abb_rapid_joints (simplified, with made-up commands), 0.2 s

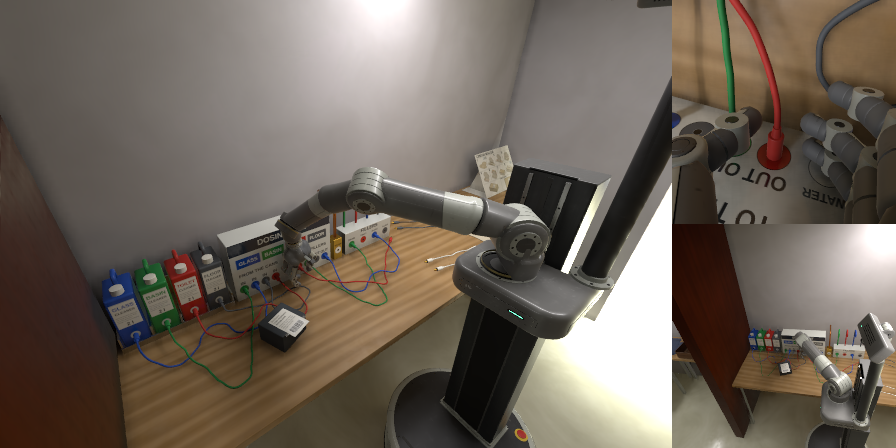R joints 45 72 -30 65 3 55 -87, 336 -647 51, -22 -17 -96, 97 8 -24, 36, tips 0 -33 178, 30 48 182, 0 26 177, -30 31 178. Torso joints 861. Base. Camera 816 268 841, -51 -71 -48, -81 59 -1
MoveAbsJ [44.6,72.2,-30.4,64.6,3.0,54.6,-87.1], v10, fine, tool0;
g_MoveTo 35.7;
Set_thumb [0.0,-33.0,177.7];
Set_index [30.3,48.3,181.6];
Set_middle [0.0,26.0,176.6];
Set_ring [-30.3,30.7,177.8];
Set_torso [861.2];
Set_base [0.0,0.0,0.0];

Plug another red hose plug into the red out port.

MoveAbsJ [44.8,72.1,-30.3,64.7,3.0,54.4,-87.4], v10, fine, tool0;
g_MoveTo 50.8;
Set_thumb [0.0,-47.1,175.6];
Set_index [30.3,48.5,182.1];
Set_middle [0.0,26.7,176.8];
Set_ring [-30.3,30.6,178.5];
